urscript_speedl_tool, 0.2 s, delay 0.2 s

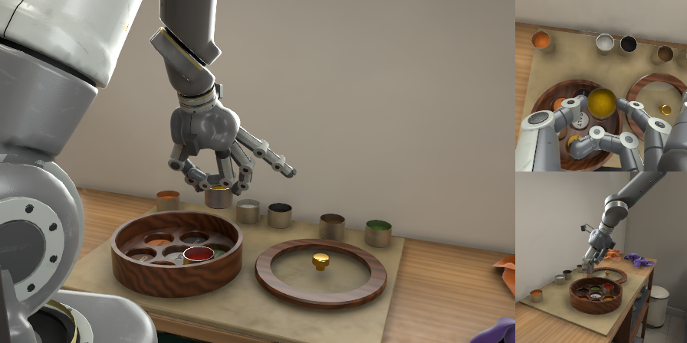R -63 344 929, 14 91 39, 96 -4 -26, 45, tips 0 -34 175, 30 126 155, 0 34 178, -30 -25 119. Base. Camera 498, 1 33 95, 100 -3 0

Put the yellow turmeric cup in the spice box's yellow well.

speedl(in_tool([-0.203, -0.081, -0.046, -0.07, -0.01, 0.18]), a=5)
rq_move(204)
set_thumb([0.000, 0.000, 0.000])
set_index([0.000, 0.000, 0.000])
set_middle([0.000, 0.000, 0.000])
set_ring([0.000, 0.000, 0.000])
set_base([0.000, 0.000, 0.00])
